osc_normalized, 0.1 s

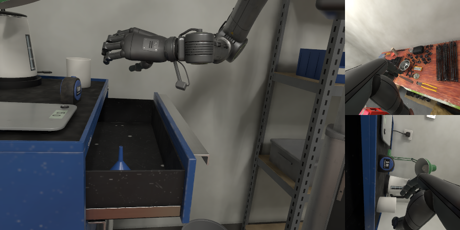R 188 -658 264, -27 -88 -38, 86 -40 31, 62, tips 18 16 148, 25 96 149, 5 96 149, -15 96 145, -33 99 130. L 729 265 299, 0 0 -100, -100 0 0, 114, tips 18 13 147, 25 -124 148, 5 -124 149, -15 -125 145, -33 -123 122. Camera 749 -82 340, -80 -54 -27, -57 81 8

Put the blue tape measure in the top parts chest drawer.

[0.167, -0.009, 0.009, 0.140, -0.082, 0.001, -0.09, 0.000, 0.000, 0.000, 0.000, 0.000, 0.000, 0.000, 0.000, 0.000, 0.000, 0.000, 0.000, 0.000, 0.000, 0.000, 0.000, 0.000, 0.000, 0.000, 0.000, 0.000, -1.00, 0.000, 0.000, 0.000, 0.000, 0.000, 0.000, 0.000, 0.000, 0.000, 0.000, 0.000, 0.000, 0.000, 0.000, 0.000]
